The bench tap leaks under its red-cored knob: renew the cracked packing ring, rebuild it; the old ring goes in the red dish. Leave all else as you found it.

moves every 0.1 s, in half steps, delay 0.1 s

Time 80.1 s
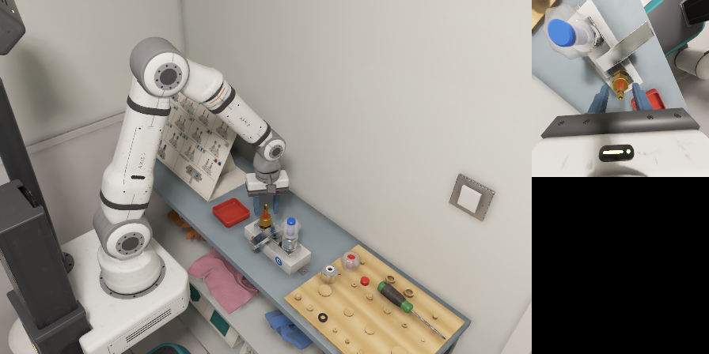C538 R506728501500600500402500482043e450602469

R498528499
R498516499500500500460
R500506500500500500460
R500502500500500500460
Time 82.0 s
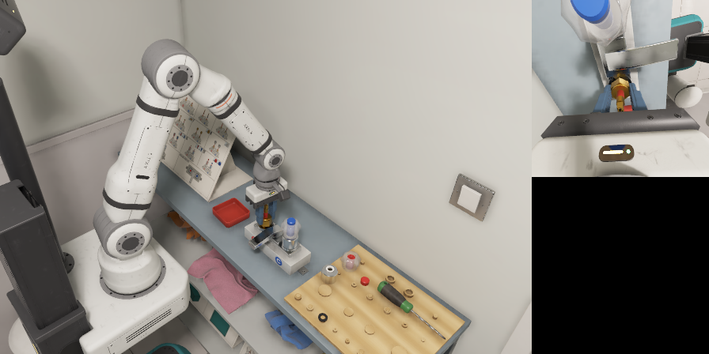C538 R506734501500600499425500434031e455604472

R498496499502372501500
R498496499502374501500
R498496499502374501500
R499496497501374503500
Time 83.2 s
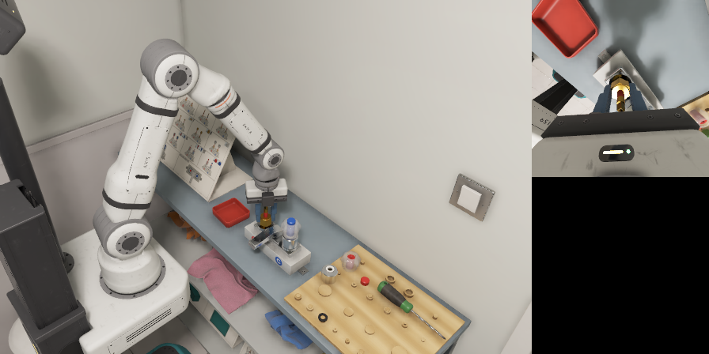C538 R506734501501600500597499523031e455604472

R502496497501374503500
R502496497501374503500
R502496497499374502500
R502496497500374500500
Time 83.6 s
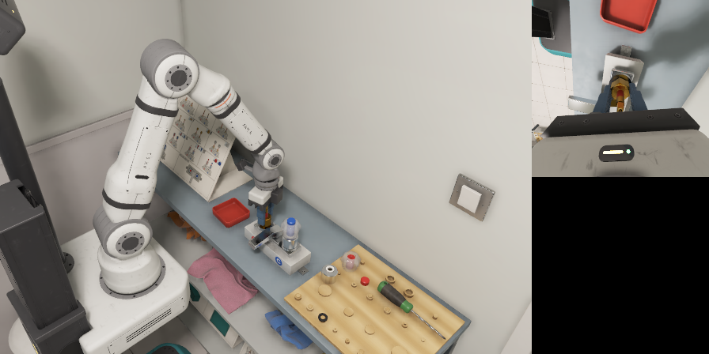C538 R506734501500600500544500590031e455604472

R502496497500380500500
R504496498500422500500
R503496499500468500500
hold
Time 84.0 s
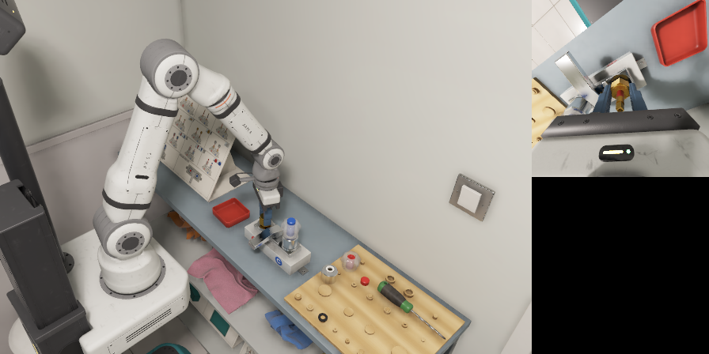C538 R506734501500600500469500595031e455604472

hold
R500500500500500500500
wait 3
R500500500500500500512
hold
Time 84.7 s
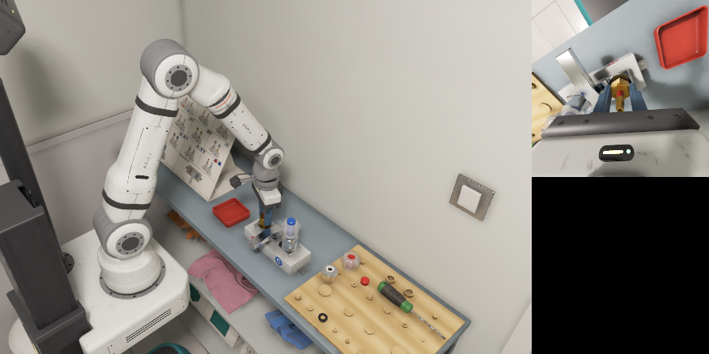C538 R506734501500600500467500594031e455604472

hold
hold
R500500500500504500500
R501498498500540500500
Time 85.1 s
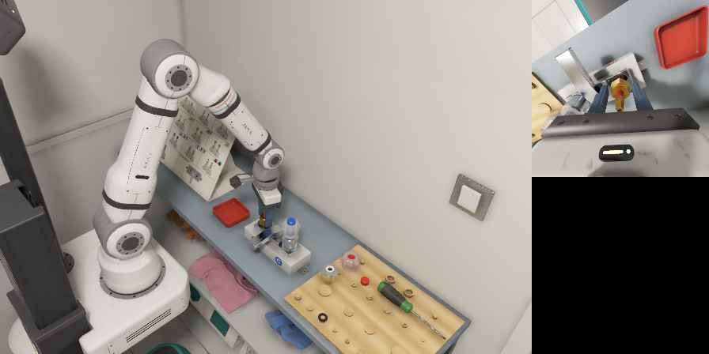C538 R506734501500600500466500594043e455604472

R501496498500586500500
R501496498500618500500
R500498500500624500500
R500500500500626500500
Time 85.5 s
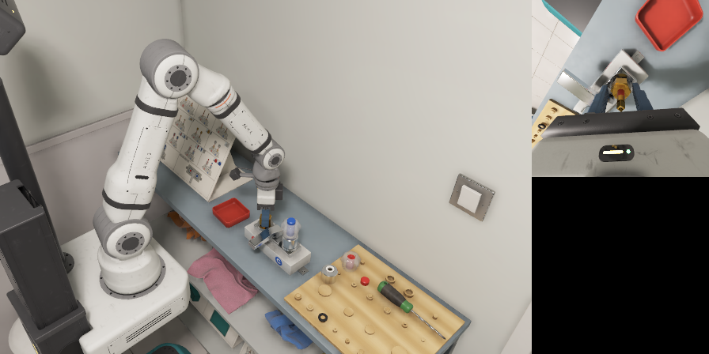C538 R506733501500600500515500599043e454603471

R500500500500626500500
R500500500497626501500
R500498500497624501500
R500500500498624499500
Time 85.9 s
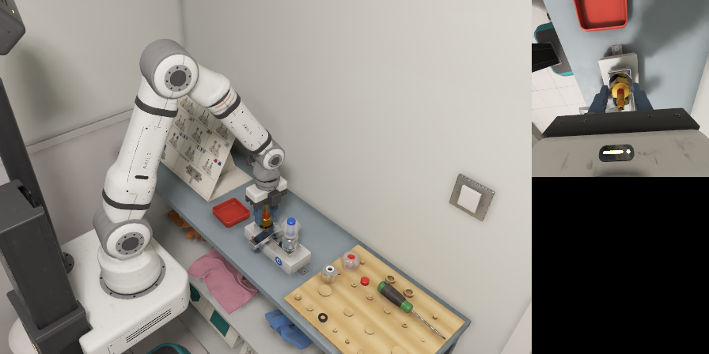C538 R506733501500600500586500552043e455603471

R500500500500624500500
R500500500500626500500
R500498500500626500500
R500498500498626499500
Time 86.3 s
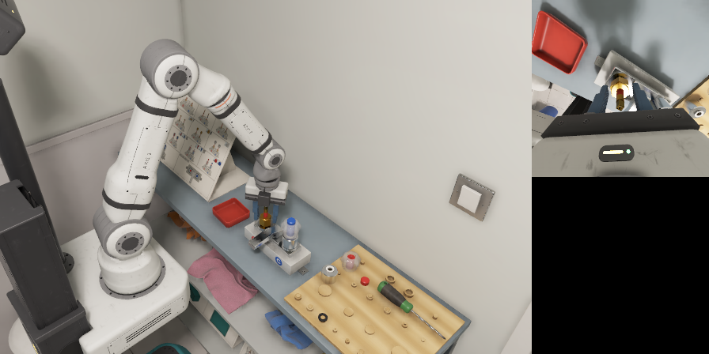C538 R506733501500600500598500479043e455604471

R500500500498624499500
R500500500498624499500
R500500500500626500500
R500500500500626500500
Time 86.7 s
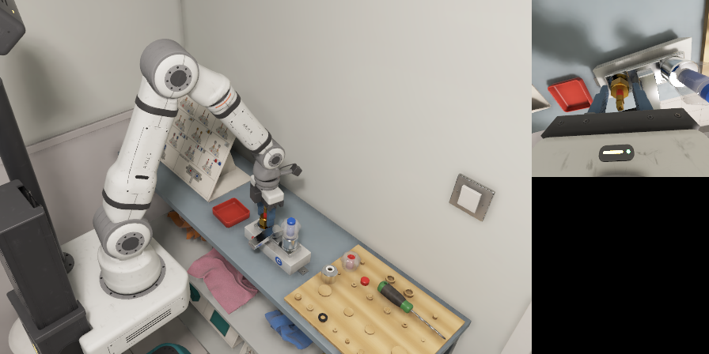C538 R506733501500600500537500407043e454603471

R500500500500626500500
R500500500500624500500
R498498499498624499500
R500500500498626499500
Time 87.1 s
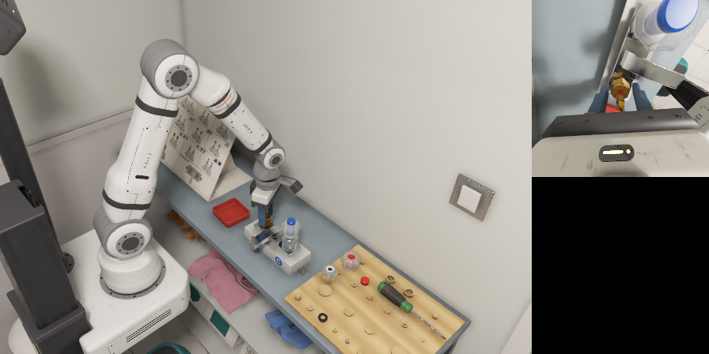C538 R506733501500600500452500412043e455603471

R500500500500626500500
R500500500500626500500
R500498500498622499500
R500500500498586499500
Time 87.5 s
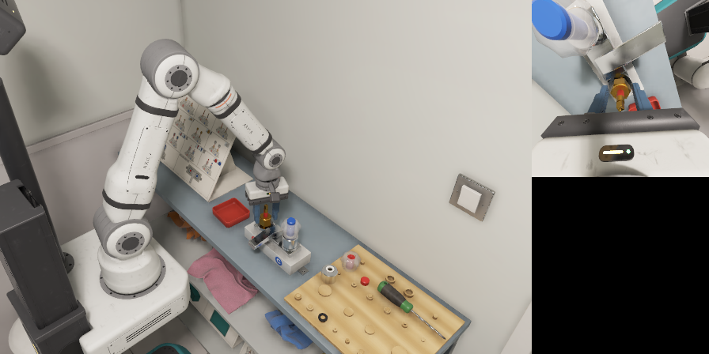C538 R506733501500600500402500481043e455603471

R500500500500538500460
R501500498500508500460
R500498500500500500460
R500500500500500500466
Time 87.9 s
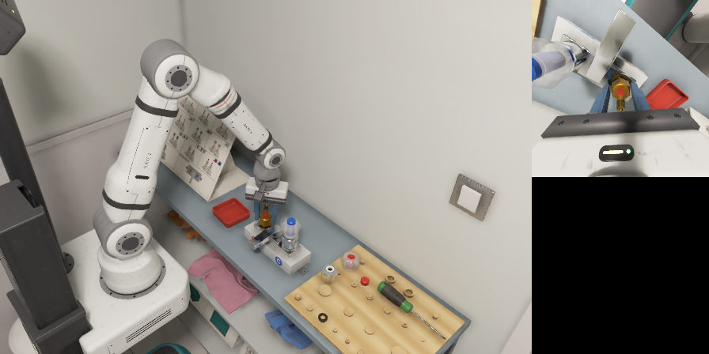C538 R506733501500600500402500519034e455604471

R502500501501496498500
R502500501501460498500
R502500501502414501500
R502500501502384501500
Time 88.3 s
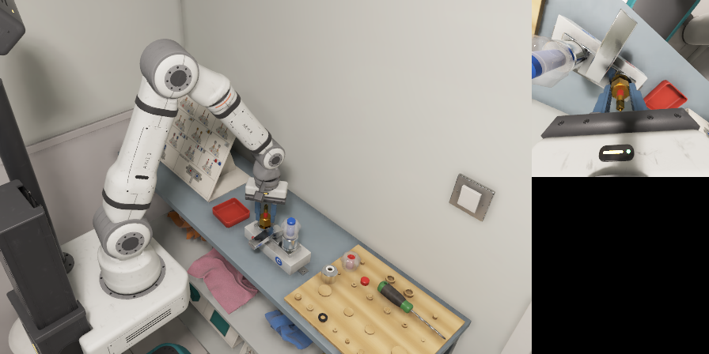C538 R506733501500600500401500510031e455603471

R500500500502376501500
R500500500502374501500
R500500500502374501500
R498500499502374501500
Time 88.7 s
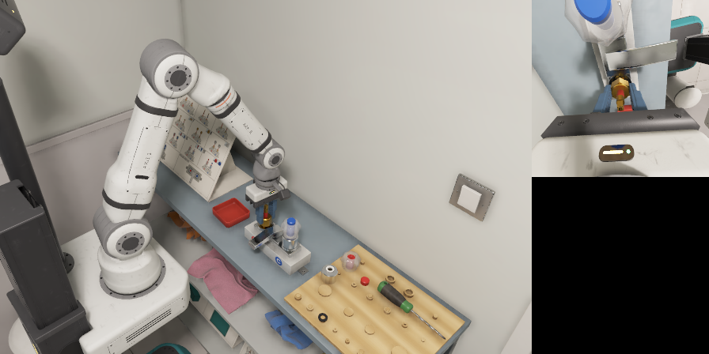C538 R506733501501600499419500442031e454603471

R498500499501374503500
R498500499501374503500
R498500499501376503500
R498500499501376503500
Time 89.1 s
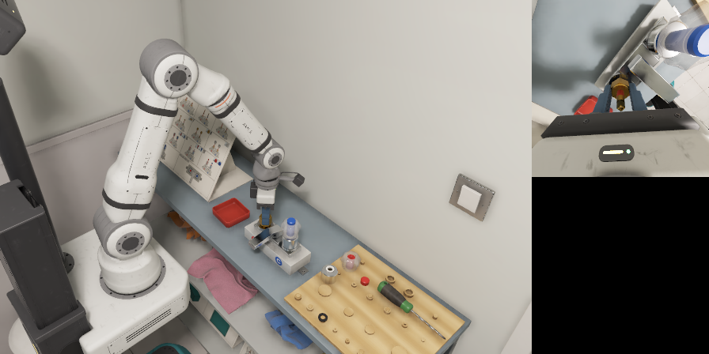C538 R506733501501600500504500400031e454603471

R498500496501374503500
R498500496501374503500
R498500496501374503500
R499500495501374503500
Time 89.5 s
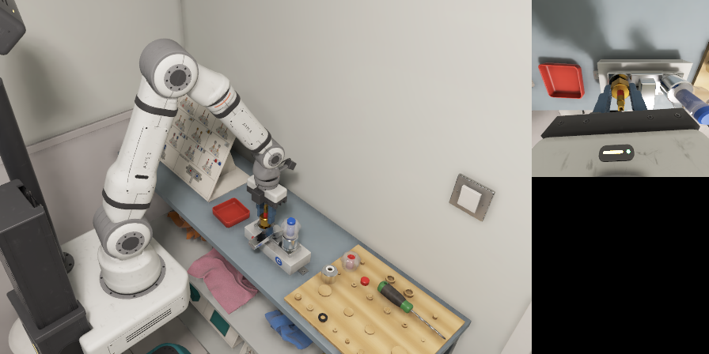C538 R506733501501600500579499438031e454603471

R500500496501374503500
R500500496501376503500
R500500496499376502500
R500500496499374502500
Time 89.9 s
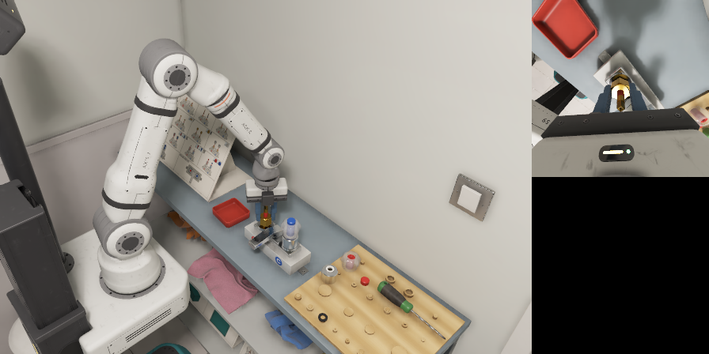C538 R506733501501600501598499521031e454603471

R501500494499374502500
R503500495499374502500
R502500497499376502500
R502500497499376502500
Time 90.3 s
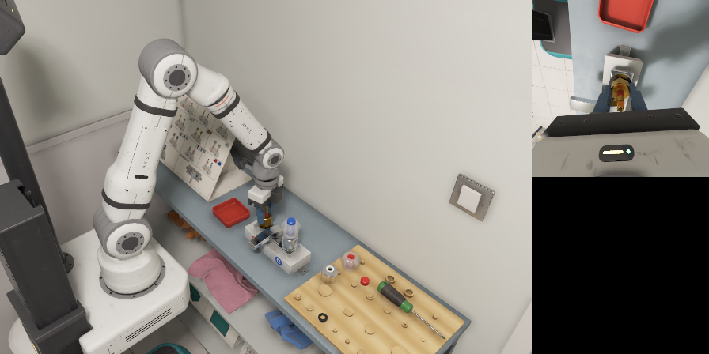C538 R506733501500600500547499588031e454603471

R504500498499378502500
R504500498499414502500
R504500498500460500500
hold
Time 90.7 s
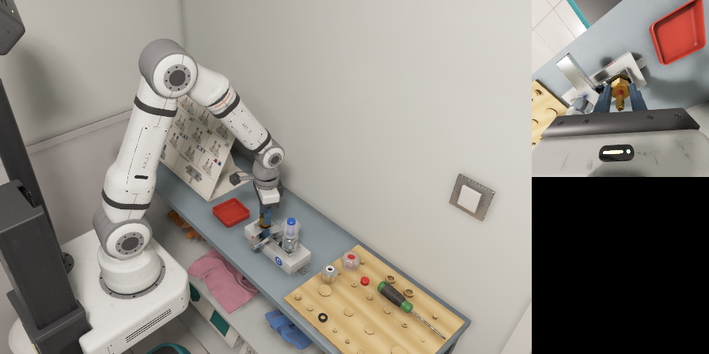C538 R506733501500600500471500596031e454603471

hold
R501500498500500500500
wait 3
R500500500500500500500
hold
hold
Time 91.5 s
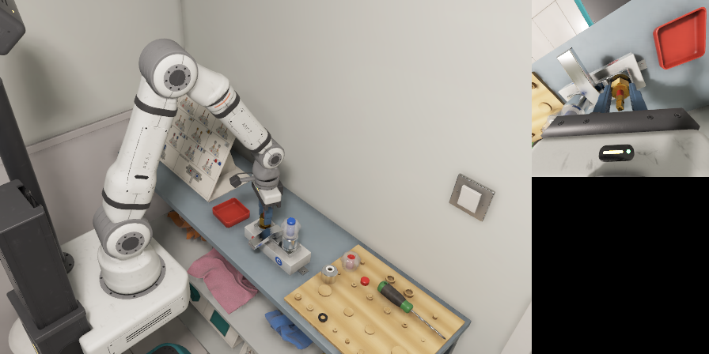C538 R506733501500600500466500594031e454603471

hold
hold
R500500500500500500512
hold
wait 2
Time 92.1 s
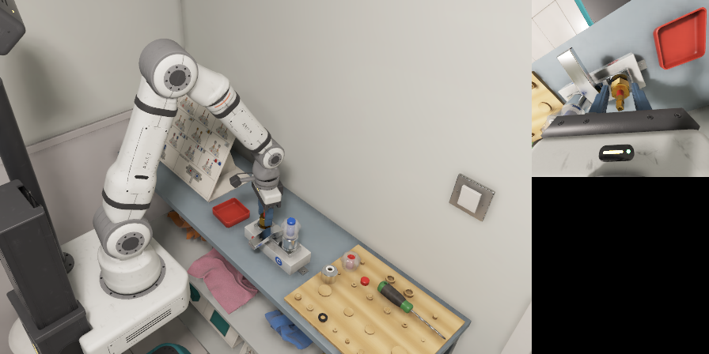C538 R506733501500600500466500594043e454603471

R501500498500524500500
R503500499500570500500
R503500499500608500500
R502498501498624499500
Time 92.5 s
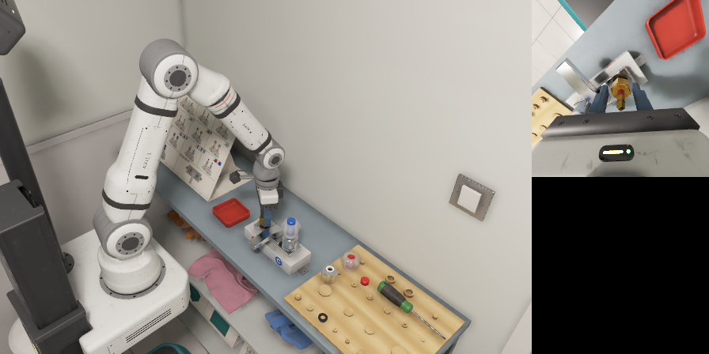C538 R506733501500600500496500600043e454603471

R500498500498626499500
R500500500500624500500
R498500499500624500500
R500500500500626500500
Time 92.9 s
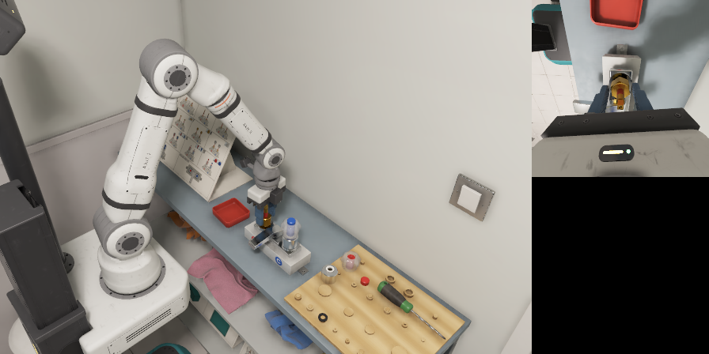C538 R506733501500600501573500568043e454603471

R500500500498626499500
R500500500498626499500
R500500500499624502500
R500498500500624500500
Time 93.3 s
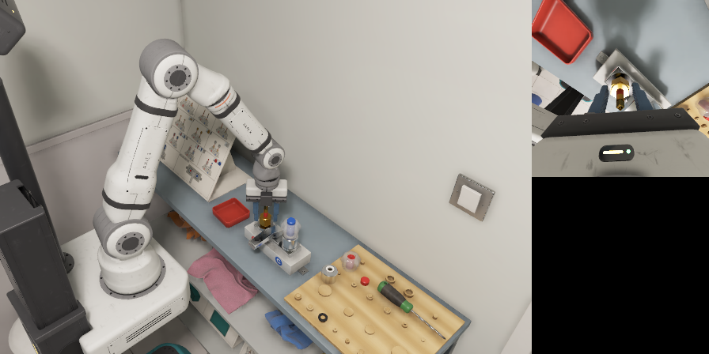C538 R506733501501600500599499487043e454603471

R500500500500626500500
R500500500498626499500
R500500500500626500500
R500500500500624500500
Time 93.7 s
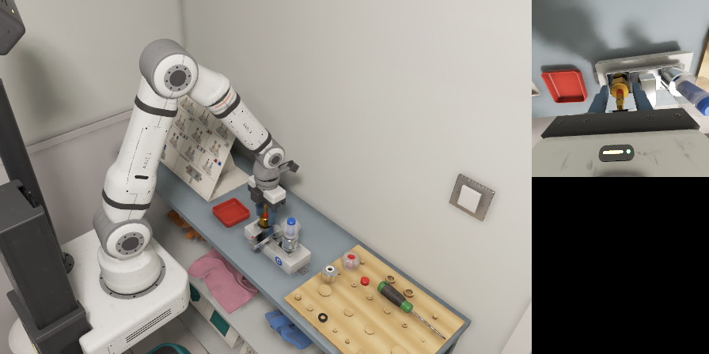C538 R506733501500600500554500416043e454603471

R498500499500624500500
R498500499498626499500
R500500500498626499500
R500498500500626500500
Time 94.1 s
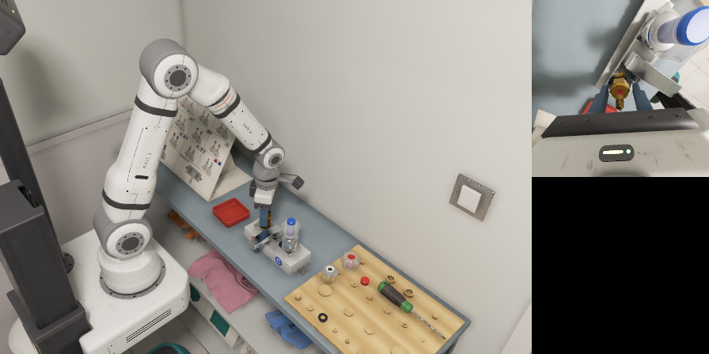C538 R506733501500600500470500405043e454603471

R500498500500624500500
R500500500500624500500
R500500500498624499500
R500500500498626499500
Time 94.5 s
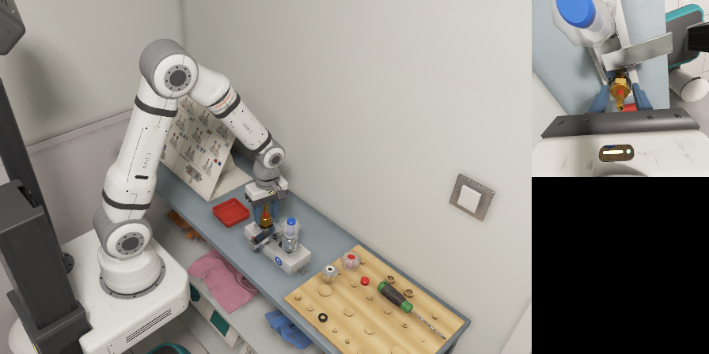C538 R506733501500600500408500461043e454603471

R500500500500604500500
R500500500500558500500
R501500498500518500460
R500498500500502500460
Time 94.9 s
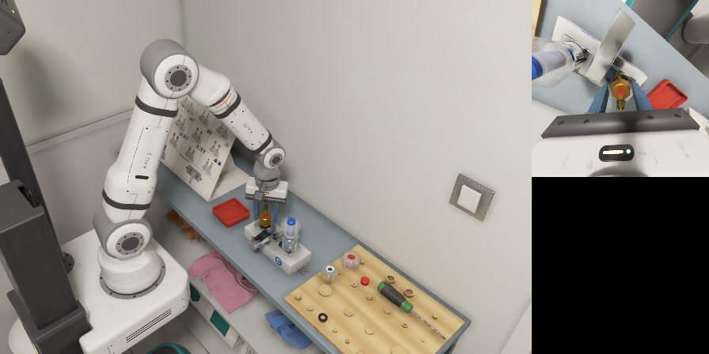C538 R506733501500600500402500518043e454603471

R500500500500500500460
R500500500500500500464
hold
hold
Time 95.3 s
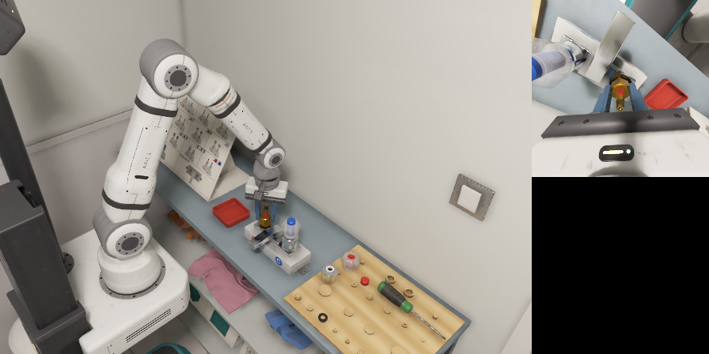C538 R506733501500600500402500519032e454603471

R502500501500478500500
R502500501500432500500
R502500501501392498500
R500500500502376501500
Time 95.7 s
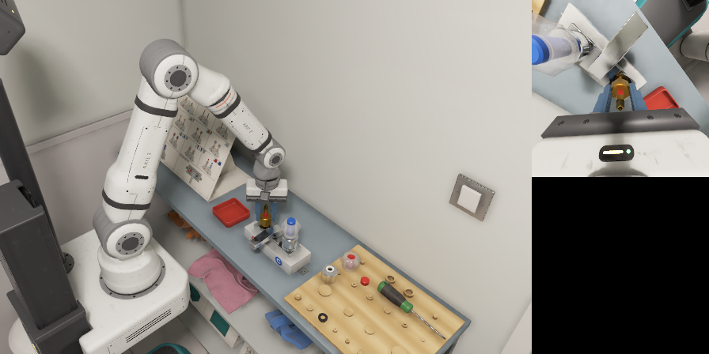C538 R506733501500600499401500490032e454603471

R500500500502374501500
R500500500502376501500
R500500500502376501500
R498500499502374501500
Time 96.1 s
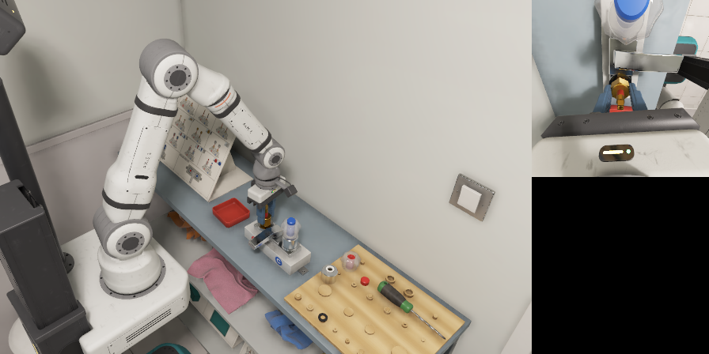C538 R506733501501600499444500417032e454603471

R498500499502374501500
R498500499501374503500
R498500499501374503500
R499500497501374503500
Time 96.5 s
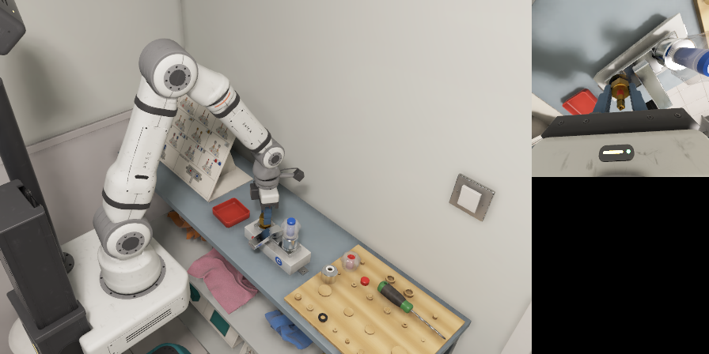C538 R506733501501600500527500404032e454603471

R498500496501376503500
R498500496501376503500
R498500496501374503500
R500500496501374503500
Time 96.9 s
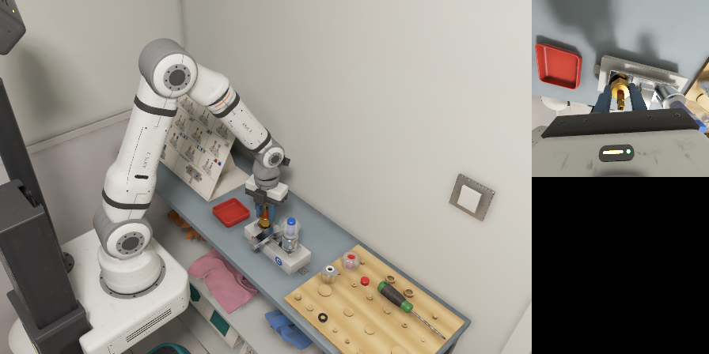C538 R506733501501600500591499459032e454603471

R500500496501376503500
R500500496501376503500
R500500496499374502500
R500500496499374502500
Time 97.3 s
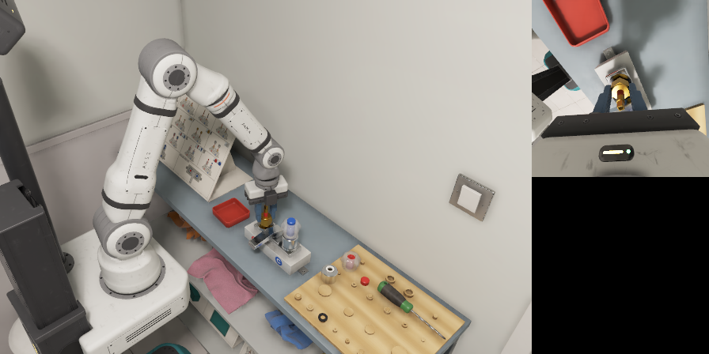C538 R506733501501600501590499543032e454603471

R502500497499374502500
R502500497499376502500
R502500497499376502500
R502500497499374502500
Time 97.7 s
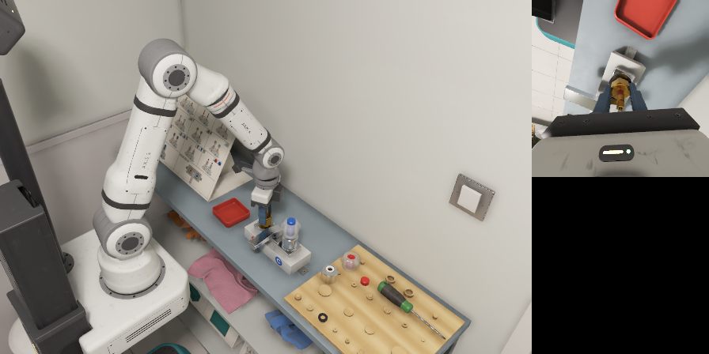C538 R506733501500600500525499597032e454603471

R504500498499396502500
R504500498500442500500
hold
hold
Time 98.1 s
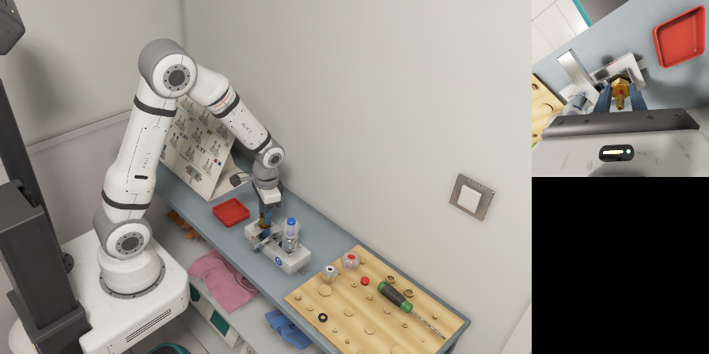C538 R506733501500600500467500594032e454603471

hold
R501500498500500500500
hold
hold
hold
R500500500500500500500
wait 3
R500500500500500500512
hold
hold
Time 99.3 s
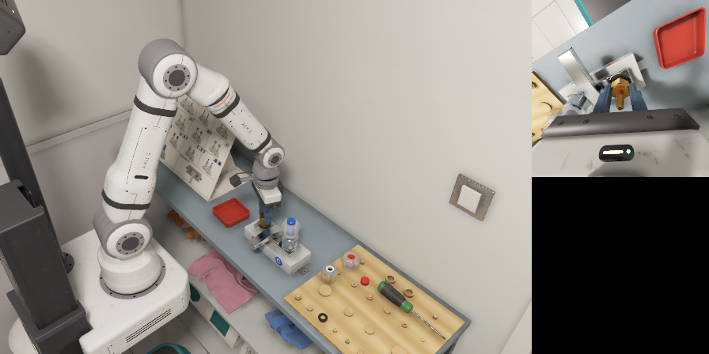C538 R506733501500600500466500594031e454603471

hold
R500500500500510500500
R501500498500550500500
R503500499500592500500
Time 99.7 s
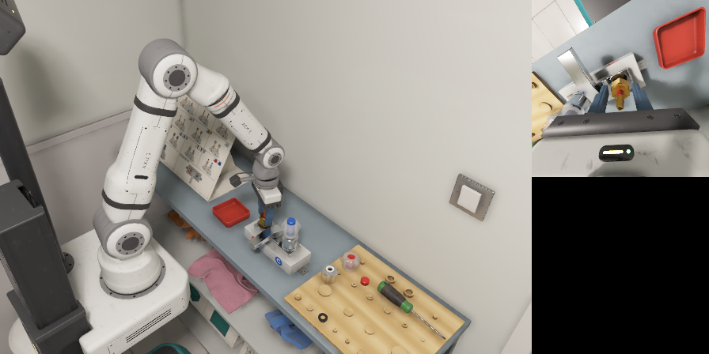C538 R506733501500600500468500595043e454603471

R503500499500614500500
R500500500497618501500
R500498500497620501500
R500498500498620499500
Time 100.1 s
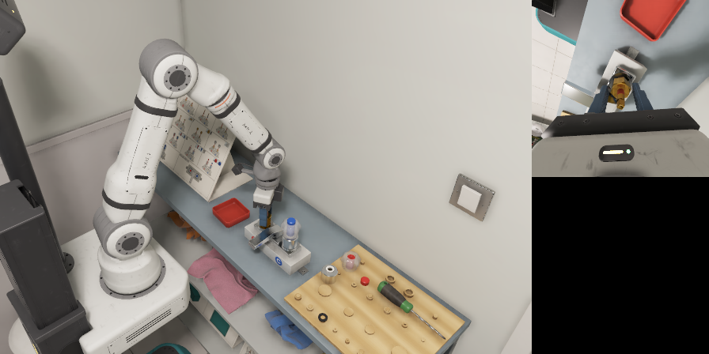C538 R506733501500600500537500593043e454603471

R500500500500620500500
R498500499500620500500
R500500500498620499500
R500500500498620499500
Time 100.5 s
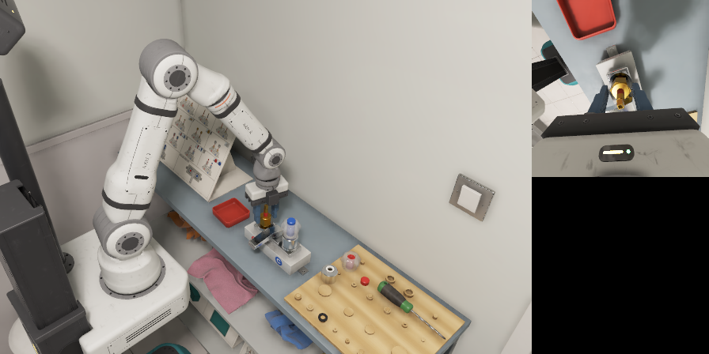C538 R506733501500600500590500544043e454603471

R500500500500620500500
R500500500500620500500
R500500500498620499500
R500500500498620499500
